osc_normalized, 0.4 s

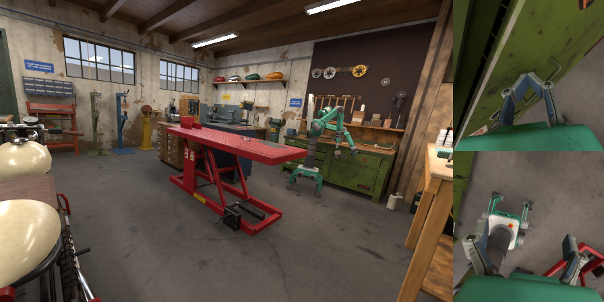R 332 -140 270, 4 0 -100, 3 -100 0, 116. L 624 299 97, 22 67 -71, 53 -69 -49, 0. Base. Camera 155 -3326 709, -44 87 -22, 88 47 8

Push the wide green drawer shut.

[-0.003, 0.000, 0.005, 0.000, 0.000, 0.000, -1.00, 0.020, 0.063, 0.000, 0.000, 0.000, 0.000, 1.00, 0.000, 0.000, 0.000]
